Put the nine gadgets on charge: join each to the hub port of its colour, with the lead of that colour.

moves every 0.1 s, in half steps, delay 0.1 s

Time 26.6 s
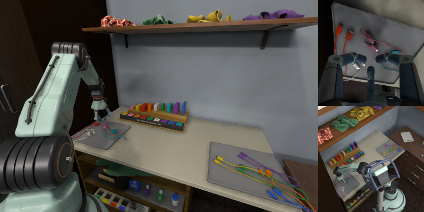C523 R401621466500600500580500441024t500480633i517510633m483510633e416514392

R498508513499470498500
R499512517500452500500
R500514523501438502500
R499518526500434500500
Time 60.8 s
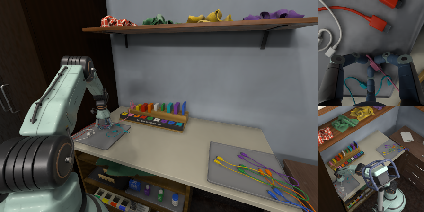C523 R404638469499600500575500566019t500483633i515508633m484509633e416526399

Rt500504500
Rt500505500
Rt500505500
Rt500505500
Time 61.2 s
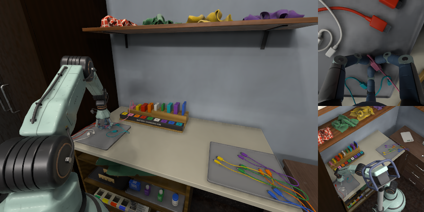C523 R404638469499600500575500566017t500488633i516509633m484510633e416526399

hold
Rt500502498i496497498m504497498
Rt500505496i492495495m508495495
Rt500507494i489493493m511493493
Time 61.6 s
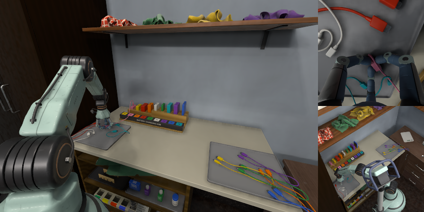C523 R404638469499600500575500566015t500491633i516510633m484510633e416526399

R500498500i490494494
R500496500
R500492500
R500486500
